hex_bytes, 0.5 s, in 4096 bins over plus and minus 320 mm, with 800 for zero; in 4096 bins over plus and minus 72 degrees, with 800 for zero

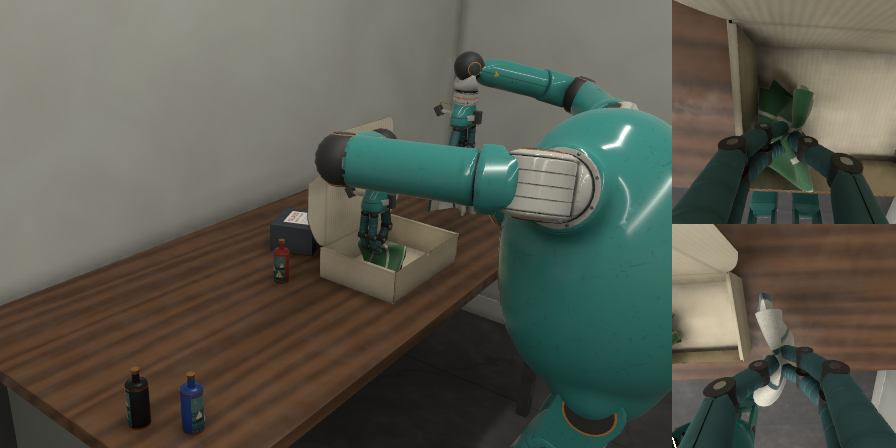R 328 481 1640, 0 100 0, 60 0 80, 0, tips 0 -13 146, 12 4 147, -12 3 147. L 110 612 1384, 0 100 -1, 60 0 80, 0, tips 0 11 146, 12 -4 147, -12 -2 147. Base. Camera 704, 1 38 93, 100 -3 0

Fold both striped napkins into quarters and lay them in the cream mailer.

800800800800800800FF980080080080080080080080080080596593B800800800FFF800800800800800800800800800800800800
